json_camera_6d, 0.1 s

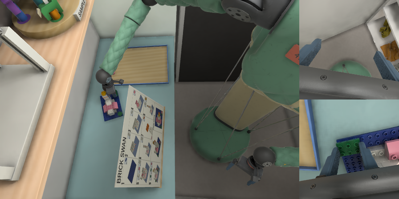R -239 -47 1161, 11 41 91, 28 86 -42, 40. L 482 412 927, -22 72 66, -77 -54 33, 110. Base. Camera 1049, -11 -40 -91
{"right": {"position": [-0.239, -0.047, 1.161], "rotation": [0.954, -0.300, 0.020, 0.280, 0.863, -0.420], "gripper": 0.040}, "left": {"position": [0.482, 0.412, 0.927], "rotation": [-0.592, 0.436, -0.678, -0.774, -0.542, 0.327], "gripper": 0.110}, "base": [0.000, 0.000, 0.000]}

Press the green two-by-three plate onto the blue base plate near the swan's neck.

{"right": {"position": [-0.240, -0.047, 1.161], "rotation": [0.954, -0.298, 0.015, 0.277, 0.865, -0.418], "gripper": 0.001}, "left": {"position": [0.482, 0.412, 0.927], "rotation": [-0.591, 0.436, -0.679, -0.774, -0.541, 0.327], "gripper": 0.110}, "base": [0.000, 0.000, 0.000]}
